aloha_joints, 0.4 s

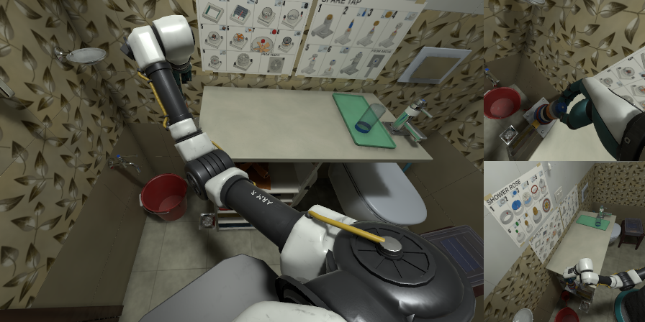R joints 67 -7 76 -15 -99 12, 681 -196 128, 0 1 -100, 97 -23 0, 16, tips 9 32 123, 24 62 125, 7 64 125, -10 42 56, -22 42 51. Torso joints 235. Base. Head -34 45. Camera 125 -47 474, 48 -39 -78, -55 -83 8
[1.163, -0.130, 1.326, -0.257, -1.724, 0.204, 0.16, 0.009, 0.032, 0.123, 0.024, 0.062, 0.125, 0.007, 0.064, 0.125, -0.010, 0.042, 0.056, -0.022, 0.042, 0.051, 0.235, 0.000, 0.000, 0.000, -0.594, 0.787]

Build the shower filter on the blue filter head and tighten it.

[1.193, -0.196, 1.201, -0.529, -1.722, 0.530, 0.00, 0.023, 0.059, 0.113, 0.022, 0.053, 0.122, 0.006, 0.049, 0.118, -0.010, 0.043, 0.056, -0.021, 0.041, 0.051, 0.235, 0.000, 0.000, 0.000, -0.594, 0.787]
